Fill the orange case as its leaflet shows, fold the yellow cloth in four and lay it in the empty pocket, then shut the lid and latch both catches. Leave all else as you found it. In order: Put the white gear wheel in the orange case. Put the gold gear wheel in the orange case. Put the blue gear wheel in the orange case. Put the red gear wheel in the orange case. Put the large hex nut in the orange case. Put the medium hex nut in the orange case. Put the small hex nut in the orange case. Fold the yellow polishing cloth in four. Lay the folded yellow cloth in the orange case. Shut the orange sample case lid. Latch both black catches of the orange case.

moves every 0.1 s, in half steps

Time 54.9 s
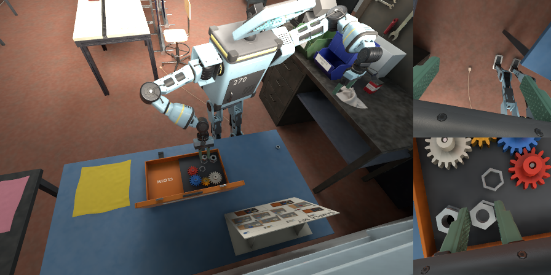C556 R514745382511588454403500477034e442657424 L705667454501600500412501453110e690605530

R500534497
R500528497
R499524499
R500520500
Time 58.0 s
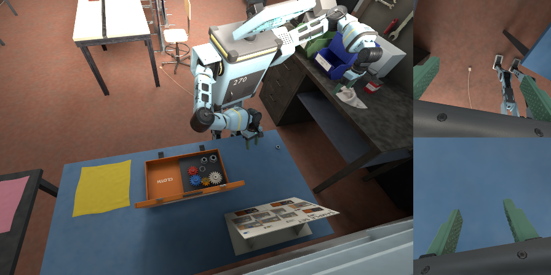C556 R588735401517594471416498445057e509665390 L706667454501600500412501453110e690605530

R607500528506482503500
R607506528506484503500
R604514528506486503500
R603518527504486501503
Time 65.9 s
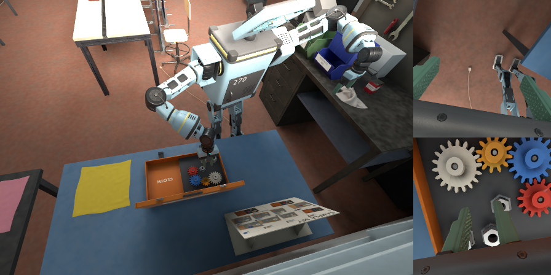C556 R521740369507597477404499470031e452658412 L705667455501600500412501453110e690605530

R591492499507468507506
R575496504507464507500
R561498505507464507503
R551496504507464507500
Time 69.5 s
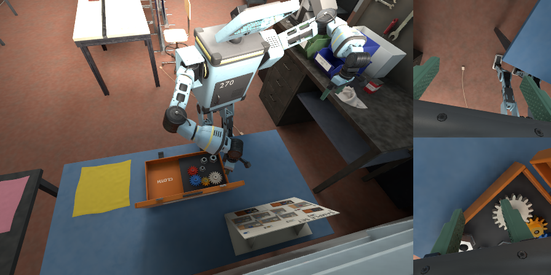C556 R545736362500600500465500406050e474658383 L683667441501600500410500456110e670605517

B498473495
B498472495
B497471495
B497470494
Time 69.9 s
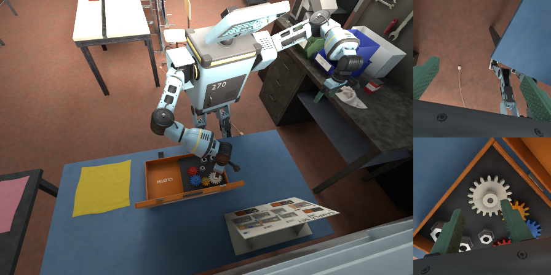C556 R531736357500600500463500407050e460658379 L670667434501600500410500457110e658605511

B497469494
B497467494
B497466494
B497465494
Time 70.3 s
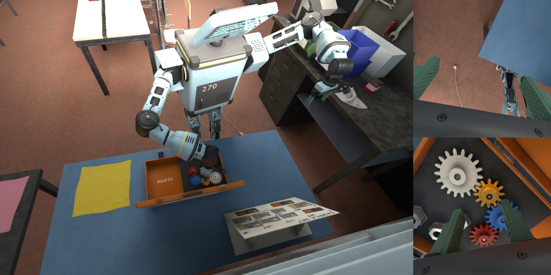C556 R515736352500600500462500408050e444658376 L655667427501600500409500459110e645605503

B497465493
B497464493
B497463493
B497462493
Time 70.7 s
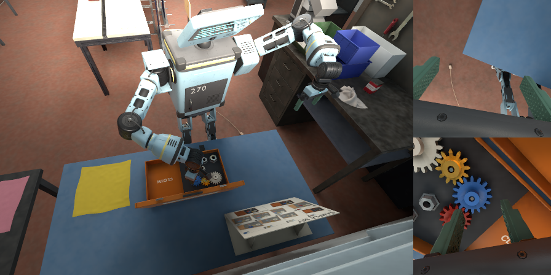C556 R497736347500600500460500409050e427658372 L639667419501600500408500461110e630605495

B497462493
B497461493
B496461493
B496461493
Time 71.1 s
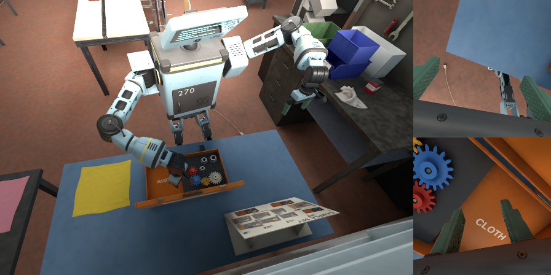C556 R477736342500600500458500409050e408658368 L621667410501600500407500463110e614605487

B497460493
B497460493
B496460492
B496460492
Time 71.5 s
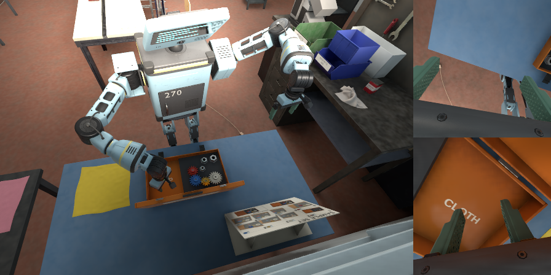C556 R457736337500600500456500410050e389658365 L602668402501600500406501465110e597605479

B497460493
B497460493
B496460493
B496460493
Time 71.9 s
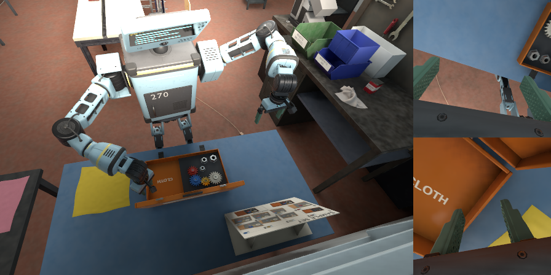C556 R437736332500600500454500411050e369658362 L583667394501600500406501467110e580605471

B497461492
B497462492
B496461493
B496461493
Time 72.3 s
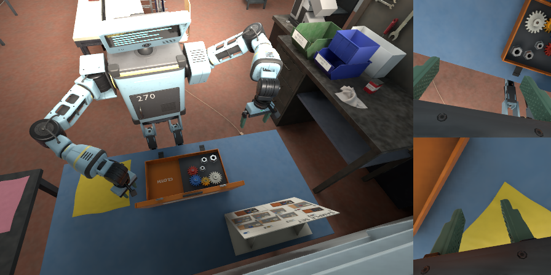C556 R417736328500600500452500413050e350658360 L565668387501600500405500469110e563605464

B497463493
B497464493
B497464494
B497465494
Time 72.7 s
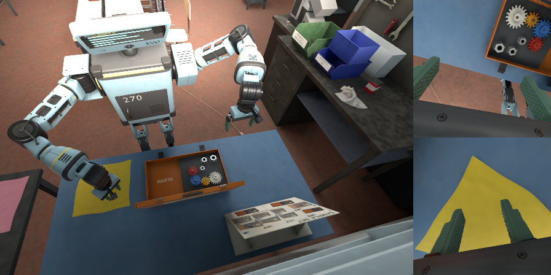C556 R398736325500600500450500414050e332658358 L547668381501600500404500471110e547605458

B497466494
B497467494
B497467494
B497468494
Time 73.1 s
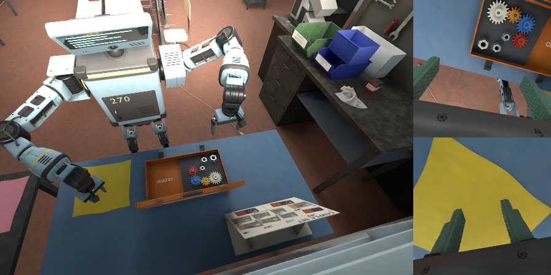C556 R381736323500600500448500415050e315658356 L531667375501600500404501473110e532605453

B498470494
B498472495
B498473495
B498474495
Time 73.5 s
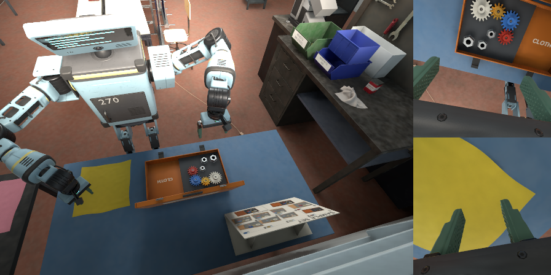C556 R366736321500600500447500415050e301658356 L517667371501600500403501475110e520605448

B498475495
B498476496
B498477496
B498479496
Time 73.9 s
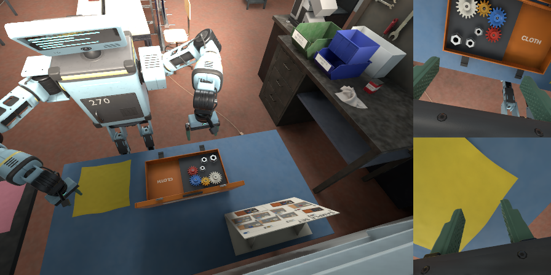C556 R353736319500600500446500416050e289658355 L505667367501600500403501476110e509605444

B498481496
B498483497
B499484497
B499486497
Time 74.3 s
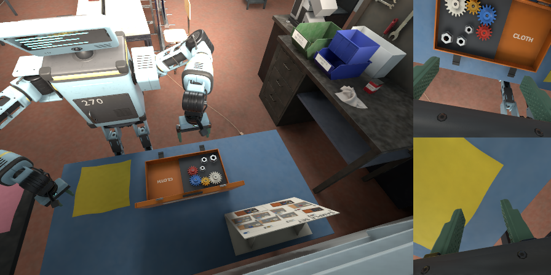C556 R344736318500600500445500417050e280658355 L496667365501600500403501477110e501605442

B499487498
B499489498
B499491498
B499492499
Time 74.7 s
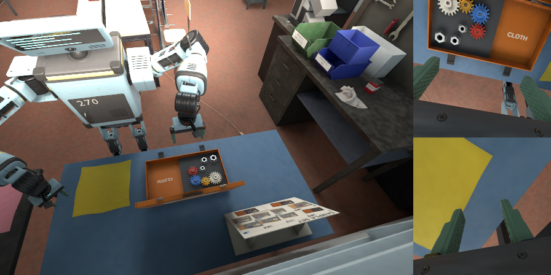C556 R338736318500600500444500417050e274658355 L491667363501600500402501478110e496605440

B500493499
B500496499
B500498499
hold
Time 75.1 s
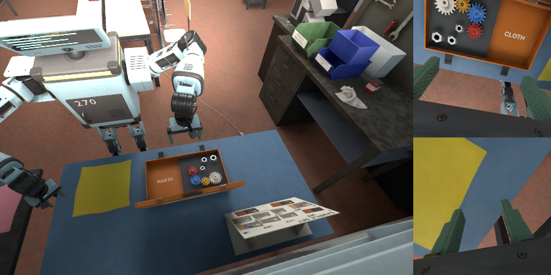C556 R336736317500600500444500417050e272658355 L488667362501600500402501478110e494605440

hold
hold
hold
L500500500
L504502504
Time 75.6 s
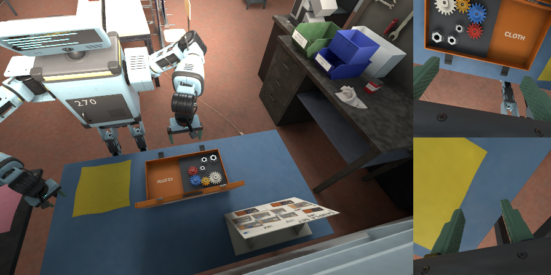C556 R336736317500600500444500417050e272658355 L489667362501600500402501478110e494605440

L516506515501498499500
L531510529503498497500
L543516542503498497500
L549524553503498497500
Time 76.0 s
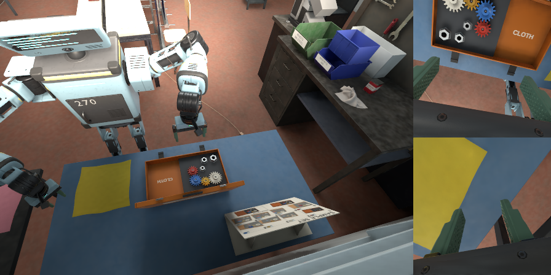C556 R336736317500600500444500417050e272658355 L495670368502600501403502477110e497607445

L555536564504498496500
L554546572507498495500e526538557
L545558577507500498500e526546560
L534568575508504500500
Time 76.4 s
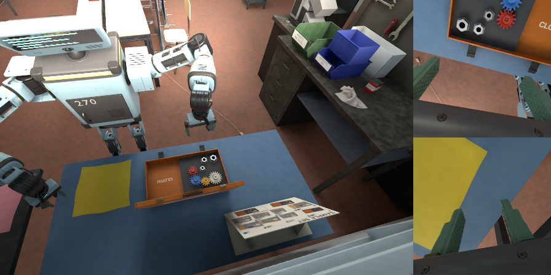C556 R336736317500600500444500417050e272658355 L506680384504600505403505476110e503616458

L520578570507508501500
L502586562507512504500e525586550
L485588549506516505500e520590540
L469590534503522506500e514594526
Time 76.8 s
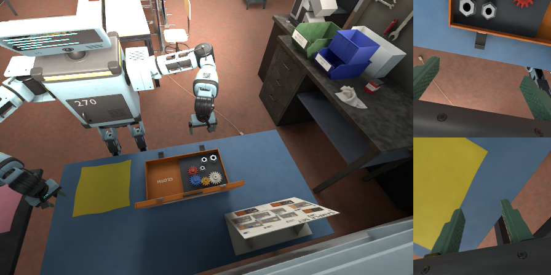C556 R336736318500600500444500417050e272658354 L508698397502600509401504485110e509634469

L453584516500526506500e512596514
L439578504500528506500e507596501
L430568493499530504500e500592489
L426558483494532503500e498586479
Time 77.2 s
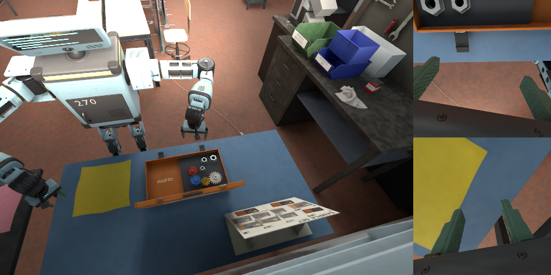C556 R336736318500600500444500417050e272658354 L495716399500600509400500506110e510655470

L427542473492530503500e496572475
L431534474493528502500e495562473
L437526474493526502500e493552469
L445514477492522500500e492540473
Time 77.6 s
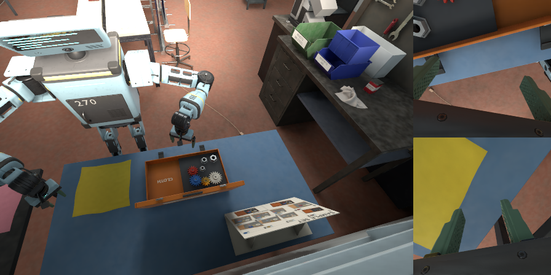C556 R336736317500600500444500417050e272658355 L480724393501600503404500528110e509669463

L458510483494516500500e494530480
L473506488496512502500e495518485
L487504493
L496502499
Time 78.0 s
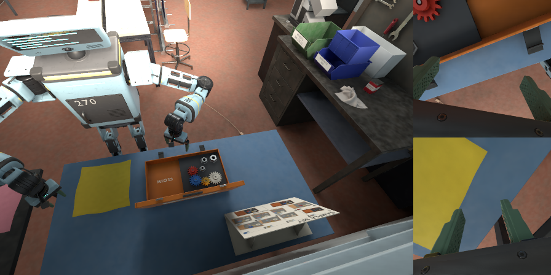C556 R336736317500600500444500417050e272658355 L474725391500600500407500537110e508674460

hold
hold
L500500500
R501500501500504500500 L496502496500502500500
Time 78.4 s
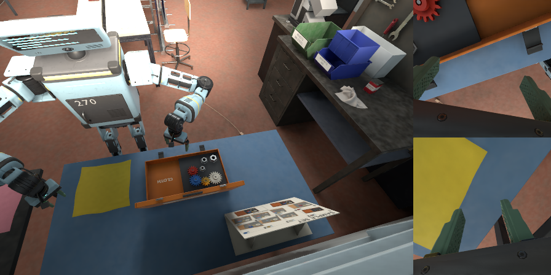C556 R336736317500600500443500418050e272658355 L474725391500600500407500537110e508674460

R505502507500514500500 L484504488500506500500
R506504514500526500500 L472506480500510500497
R508504515500532500500 L464508475499516499500
R506504514500536500500 L459510473500520500495
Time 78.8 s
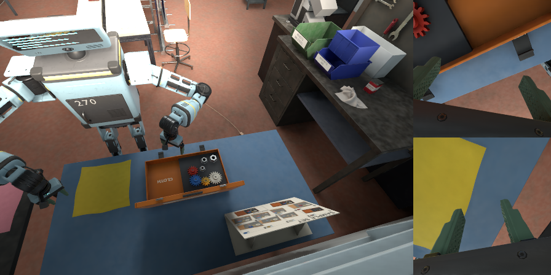C556 R337736320500600500428500431050e272658355 L467727386500600499411501546102e505681454

R508504512500538500500 L458510475500520500500
R506504511500538500500 L461510477500520500494
R505502510500536500500 L465510479500522500500
R503502508500536500500 L467508480500522500493
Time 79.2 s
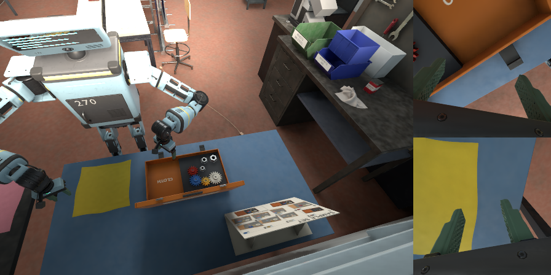C556 R339737323500600500411500454050e272659355 L459729381500600500420500559090e501688445

R503502508499536499500 L468506481500522500500
R505502507499536499497 L468508484500522500493e490508469
R505502507500538500500 L471508484499520499500e490504472
R505502507500538500500 L473506485500520500493e489506474
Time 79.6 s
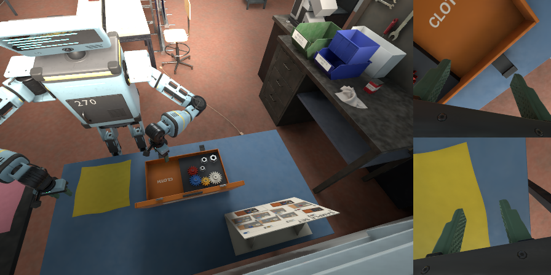C556 R340738324500600500402500481047e272660355 L452731378501600500430501572076e498691438

R505502507500536500500 L474506487500522500500e493498475
R502506507500536500500 L474508487500522500492e496494475
R503502506500536500500 L473506485500520500500e492500473
R502500504500536500500 L470506486500520500492
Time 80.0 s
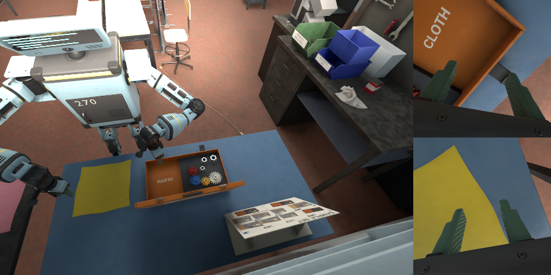C556 R340738326500600500400500509047e272661355 L446732375501600500443500582061e496691432

R502502504500538500500 L465508484500522500500
R502502504499538499497e500496500 L462508482499522501493
R503502506500536500500 L460512479500520500500
R503502506500536500500 L454512476500520500495
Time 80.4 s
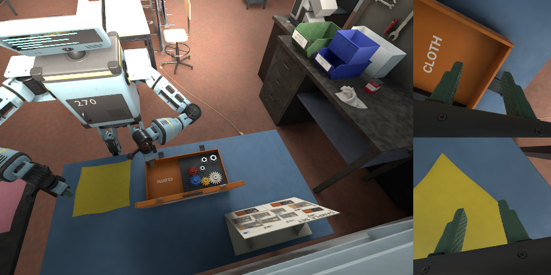C556 R341739327500600500407500537044e272661355 L437735370500600500457500590047e491694425

R503504506500536500500 L448512474500520500500e474498451
R503502506500536500500 L447512472500518500496e474494451
R503502508500536500500 L448514471500514500500e466504457
R503504508499538499500 L447514472500512500500
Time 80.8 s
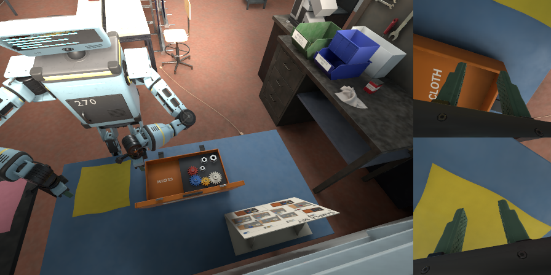C556 R341739328500600500421500562044e272661355 L425738364500600500469500595043e484694415

R505506510499536499500 L447512472499512501500
R503506511500536500497 L447514472499510501497
R506504511500536500500 L447514472500508500500
R508506512500538500500 L448512471499506499500
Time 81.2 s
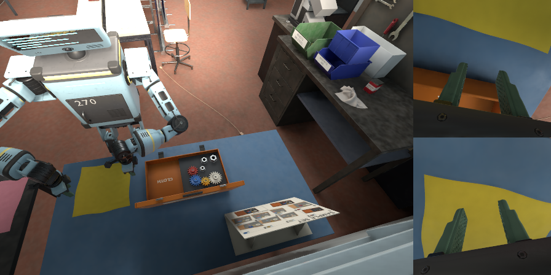C556 R343740331500600500442500581044e272663355 L413741358500600500476500597040e474697406

R508508515500538500500 L448512471499504499500
R509508519500536500500 L448512474499504501500
R511510524500536500500 L451512474499504501500
R512514528500534500500 L457512476
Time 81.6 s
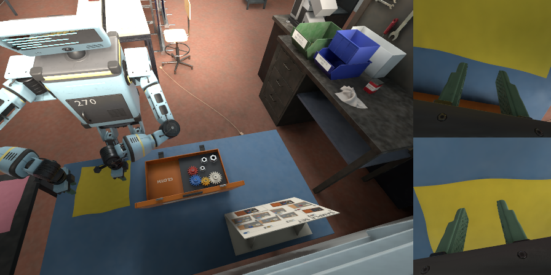C556 R345743335500600500467500595041e273665355 L402744352500600500479500598040e463698400

R513514531500530500500 L465510482500502500500
R511512526499522499500 L477506487
R506506514 L490502493
R502502504500502500500 L496500499
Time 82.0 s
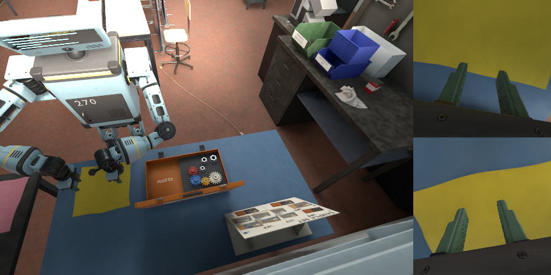C556 R347745339500600499480501598041e274668355 L398745350500600500479500598040e458698397

L500500500
hold
R500510500 L500510500
R499536501 L500536500
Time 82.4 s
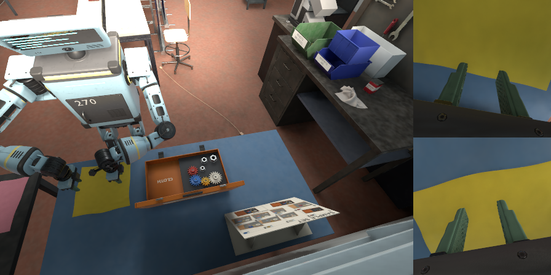C556 R347746340500600500480500598041e274668355 L398747350500600500479500598040e458698397

R499556504e510522501 L501556499
R499560504 L500560497
R500552503 L500552497
R499540501 L500540500
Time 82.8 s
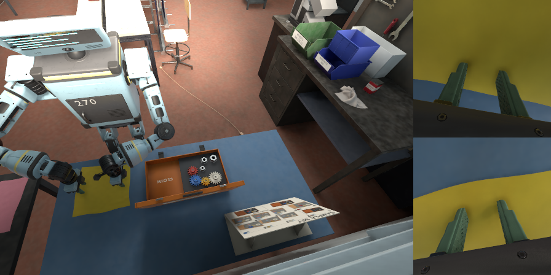C556 R347759340500600500480500598041e276674356 L398759349500600500479500598040e456702399

R499524501 L500524500
R499516501500500500497
R497516500500500500490
hold
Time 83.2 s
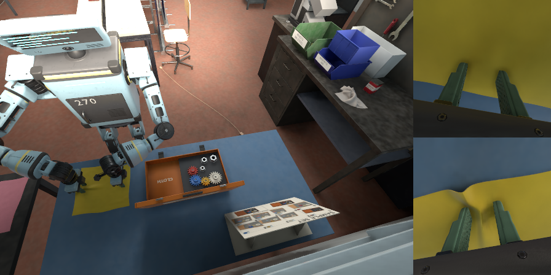C556 R347759341501600500480500598031e277674356 L398759349500600500480500598040e455703400

R497516497499500501509
hold
R497516500
hold
hold
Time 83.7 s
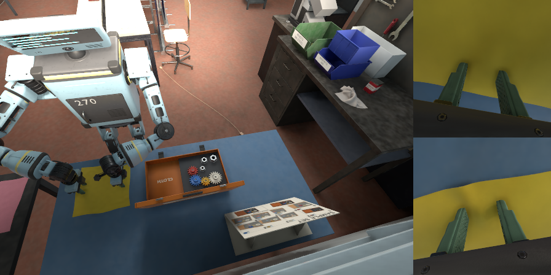C556 R347759340500600500480500598040e277674356 L398759349500600500480500598040e456703400

R496512502500500500490 L501510501500500500490
R496506502500500500490 L501508501500500500490
R497506500499500501490 L501506499500500500490
R497506500499500501490 L501506499500500500490
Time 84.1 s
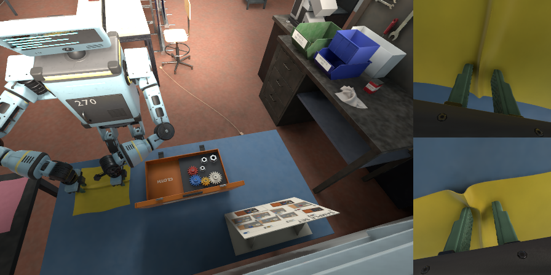C556 R347759341500600500480500598021e277674356 L398759349500600500480500598021e456703400

hold
hold
hold
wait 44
R499506499500500500490 L501506501500500500490
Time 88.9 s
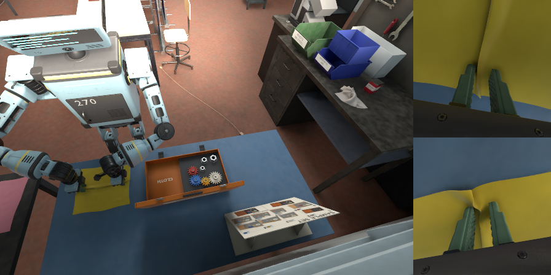C556 R347759341500600500480500598020e277674356 L398759349500600500480500598021e456703400

hold
hold
hold
R497506500501502501495 L501506499501500499495
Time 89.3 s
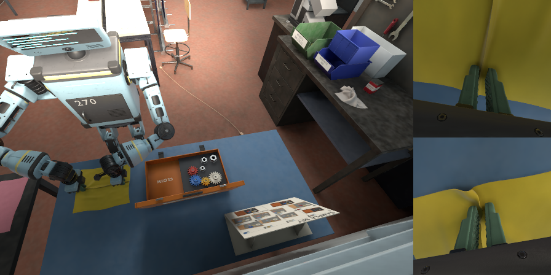C556 R347759341501600500479500598010e277674356 L398759350500600500480500598011e456703400

R497506500501502501495 L501506499501500499495
L501506501500500500495
hold
hold
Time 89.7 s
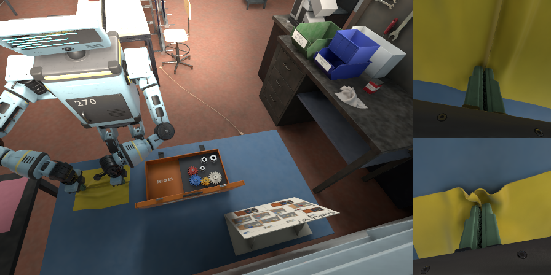C556 R347759341500600500480500598003e277674356 L398759349500600499480501598002e456703400

hold
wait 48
R495478512 L499478513
R492448523 L495448526
R494424527 L495426528
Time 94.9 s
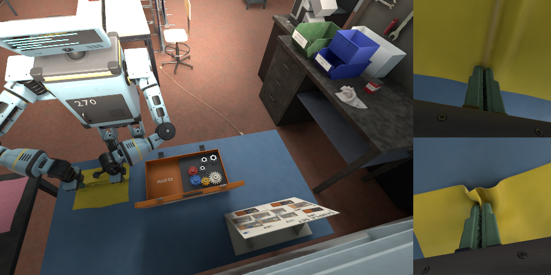C556 R346753343500600500480500598003e274672356 L397754352500600499480501598002e458702400

R494422533 L493422534
R493420534e479458499 L493420534e518466481
R493422534500500500500e482456499 L494422533e524440468
R494420533 L493422534e527422465
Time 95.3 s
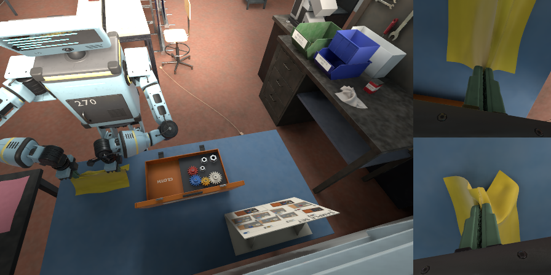C556 R345736350500600500480500598003e269663356 L396736359500600499480501598002e462694396

R495424528 L494426530e521416465
R500450503 L500450503e515430473
R506484473 L505482474503500500500e502462483
R511516453 L509514452
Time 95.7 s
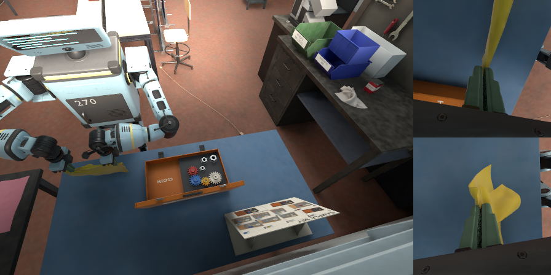C556 R345724351500600500480500598003e268657356 L395725360500600500480500598002e465680390

R513542444 L512540443
R512554446 L511554444
R509554446 L511554447
R509556449 L511556447
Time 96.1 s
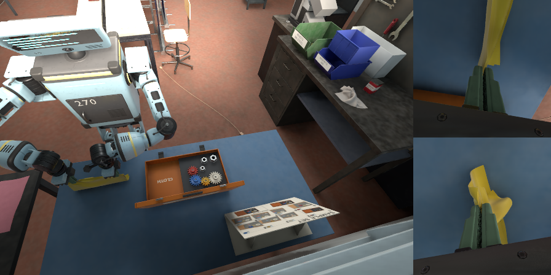C556 R347734339500600500480500598003e273662354 L398735348500600500480500598002e462683390

R509558452 L511558450
R509558452 L509558452
R511556453 L508556453
R508552459 L510554457
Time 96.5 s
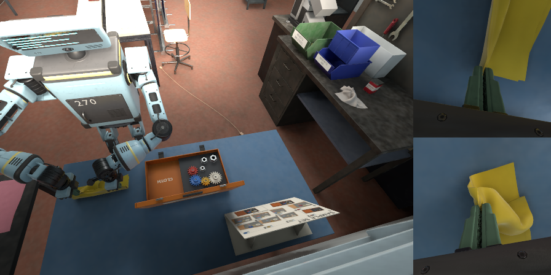C556 R350747328500600500480500598003e280669353 L400747337500600501480499598002e456686389

R508546461 L510548460
R507540466 L507540463
R505532472 L506532470
R502518483 L504518484
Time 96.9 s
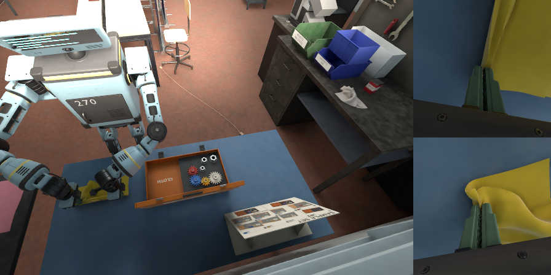C556 R351756320500600500480500598003e286673353 L402756329500600500480500598002e450688387

R501506496
R500502500499500501500 L500502500
R499502501
hold
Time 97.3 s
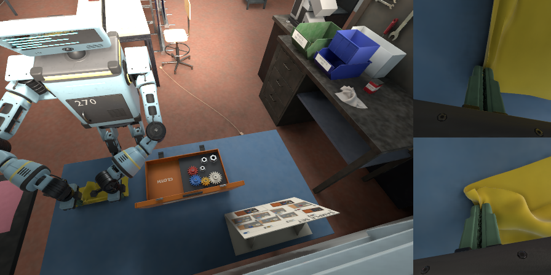C556 R351757320500600500480500598003e287674353 L402757328500600500480500598002e449688387

hold
R500500494500500500517 L501500496500500500517
R502496489500500500523 L504496490500500500524
R504478487 L502478489
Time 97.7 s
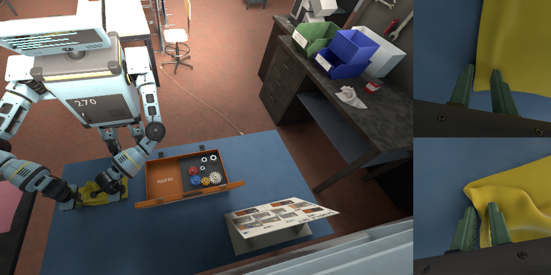C556 R351756318500600500480500598025e287674353 L402756327500600500480500598026e449688387

R502454491500498500500 L500456492500498500505
R492442500500486500500 L493446499500488500500
R478442512501476501500 L485452508500476500503
R471456520500468500500 L478468512500468500500
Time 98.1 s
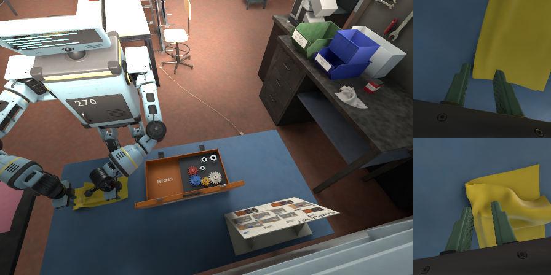C556 R348744319500600500468500595026e283668352 L400745327500600499468500595032e450684386

R470472521501464499500 L476482514500466500503
R468482522503464500500 L474492517500464500500
R468480522501464501503 L474492517500464500503
R467480524500464500500e464478510 L477492516500464500500
